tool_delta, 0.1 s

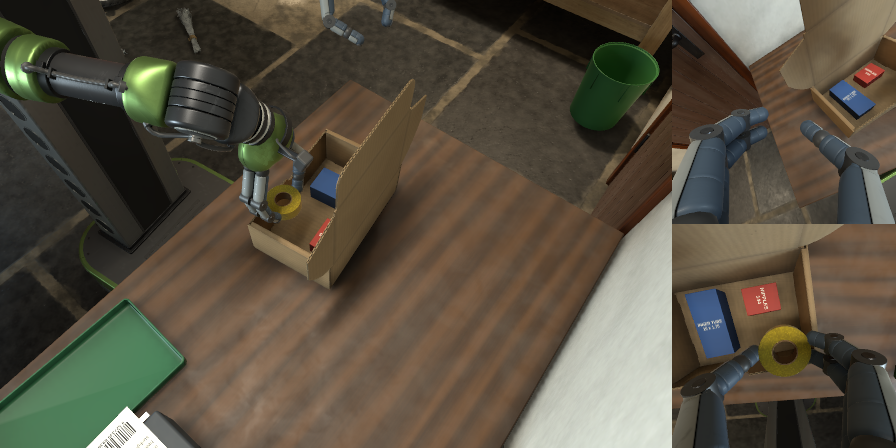R -79 627 424, 13 98 -18, -59 -6 -80, 48, tips 0 -33 145, 12 32 146, -12 32 146. L 59 504 674, 55 64 -54, -83 41 -38, 35, tips 0 27 145, 12 -25 147, -12 -26 147. Base. Camera 745, 0 86 52, 100 -1 0

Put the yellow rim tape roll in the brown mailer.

R504476500503501492485t500514497i500488498m500488498 L500500500t500500500i500500500m500500500 B500500500
